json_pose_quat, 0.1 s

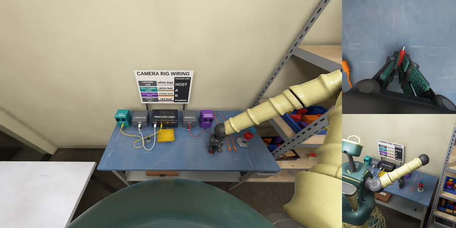R 523 -293 18, 1 -1 -100, 30 96 0, 11. Base. Camera 131 0 780, 70 0 -72, 0 -100 0
{"arm": {"position": [0.523, -0.293, 0.018], "rotation": [0.006, 0.149, 0.989, -0.003], "gripper": 0.011}, "base": [0.000, 0.000, 0.000]}

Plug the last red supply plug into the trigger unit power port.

{"arm": {"position": [0.524, -0.293, 0.017], "rotation": [0.007, 0.149, 0.989, -0.003], "gripper": 0.005}}
